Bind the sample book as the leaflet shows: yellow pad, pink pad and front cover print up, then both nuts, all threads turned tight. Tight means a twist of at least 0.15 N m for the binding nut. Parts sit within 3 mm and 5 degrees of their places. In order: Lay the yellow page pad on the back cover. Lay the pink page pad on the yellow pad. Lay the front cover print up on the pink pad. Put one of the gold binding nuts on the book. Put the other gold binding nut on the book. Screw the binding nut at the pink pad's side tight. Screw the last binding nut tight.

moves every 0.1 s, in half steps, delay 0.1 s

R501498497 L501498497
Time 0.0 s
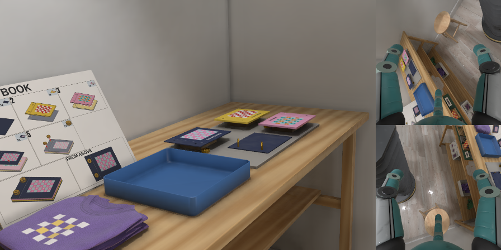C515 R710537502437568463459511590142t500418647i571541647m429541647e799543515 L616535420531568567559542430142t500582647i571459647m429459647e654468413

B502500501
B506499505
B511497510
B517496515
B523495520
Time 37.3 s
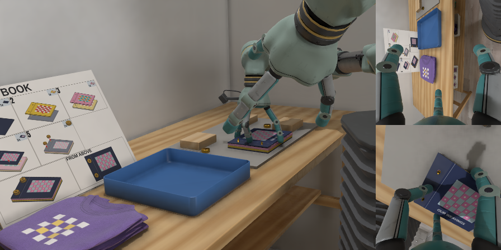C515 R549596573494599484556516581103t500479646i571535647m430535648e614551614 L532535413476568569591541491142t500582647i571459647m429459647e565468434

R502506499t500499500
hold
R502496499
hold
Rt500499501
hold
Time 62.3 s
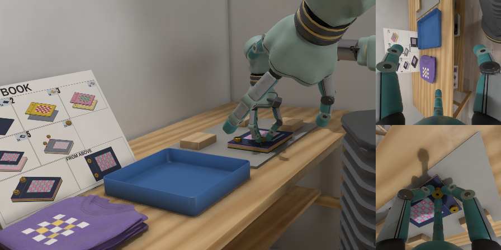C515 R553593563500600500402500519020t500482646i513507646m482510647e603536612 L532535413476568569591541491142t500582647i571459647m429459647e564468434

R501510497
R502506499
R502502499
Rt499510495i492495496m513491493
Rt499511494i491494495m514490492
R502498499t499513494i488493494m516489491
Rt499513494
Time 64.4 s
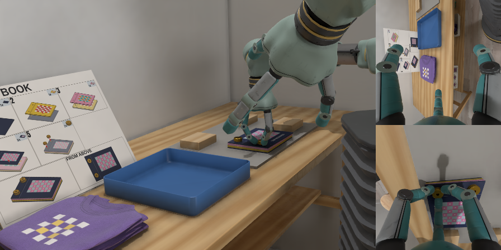C515 R553595563501600500475500597019t500482646i514507646m483510646e603542611 L532535413476568569591541491142t500582647i571459647m429459647e564468434

R503500501500626500500t499513494i488495494
R503500501500626500500t499513494
R504500499500626500500
R504500499502628499500
R504500499500628500500e499532496
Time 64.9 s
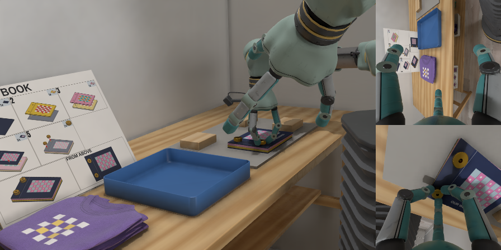C515 R553595564500600500565500576019t500483646i513507646m483510646e604546611 L532535413476568569591541491142t500582647i571459647m429459647e564468434

R504500499500626500500
R504500499500626500500
R506500498502626499500
R505500497502628499500e493518493
R505500497502628499500e495510496
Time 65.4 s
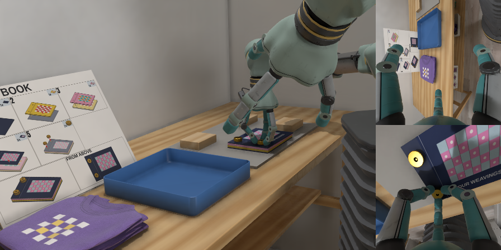C515 R553595564500600500599500489019t500483646i513507646m483510646e604552610 L532535413476568569591541491142t500582647i571459647m429459647e565468434

R505500497501626502500e499504498
R504500495501626502500e495504496
R502500496500626500500e496502498
R502500496500628500500e496504498
R502500496500628500500e496502498
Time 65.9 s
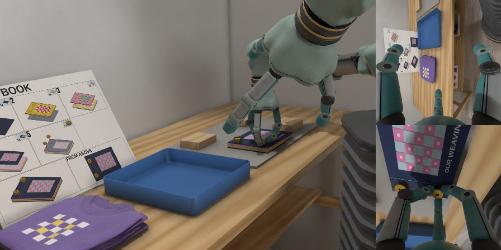C515 R554595564500600500548500412019t500483646i513507646m483510646e604553610 L532535413476568569591542491142t500582647i571459647m429459647e564468434

R501500494500628500500e492500496
R499500496500626500500
R501500497500626500500e496504498
R501500497500626500500
R501500497500620500500t499513494i489496495m515487491
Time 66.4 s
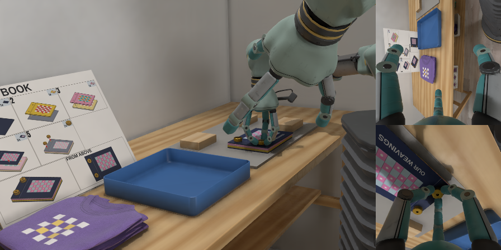C515 R554595563500600500455500411019t500483646i513507646m483510646e603554609 L532535413476568569591541491142t500582647i571459647m429459647e564468434

R501500497500584500500
R501500497500544500500
hold
R502500499
hold
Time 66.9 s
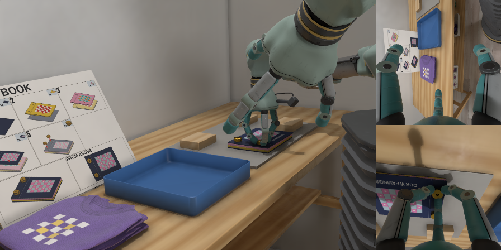C515 R554595563500600500414500449019t500483646i513507646m483510646e603556609 L532535413476568569591541491142t500582647i571459647m429459647e564468434

Rt499510495i492496496m511490493
Rt500503499i497499499m504497498
R502500499500496500500t500499500i501500500m499500500
Rt500498500i502501500m498501500
R502496499500496500500t500497500i503502500m498501500
R502478499t500496500i504502500m497502500
R502460499500502500500t500494500i507504500m496503500
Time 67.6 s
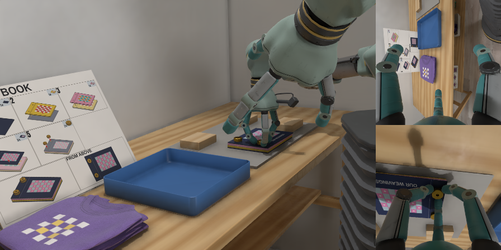C515 R554595563500600500415500448025t500480646i516508646m480511646e603556609 L532535413476568569591541491142t500582647i571459647m429459647e564468434

R502462499m498502500e488470501
Ri504503500m499501500
hold
hold
hold
Rt500497501i503502501m497501501
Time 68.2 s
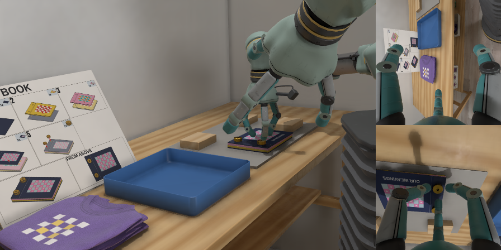C515 R553590563500600500414500449036t500474646i522512646m478513646e602552609 L532535413476568569591541491142t500582647i571459647m429459647e565468434

Rt500484505i515509505m486508504
Rt500464505i532518505m469518504
Rt500454501i541524500m458524500
Rt500460496i536521496m464521496
hold
Rt500489497
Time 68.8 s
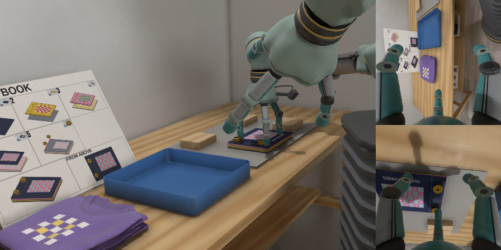C515 R553590563500600500414500449126t500428650i560535650m439535650e602552609 L532535413476568569591541491142t500582647i571459647m429459647e565468434

Rm496502499
hold
Rt500501500m501499500
R502496499500488500500t500513500i493496500m509495500
R502496499501470502500i490494500m510494500
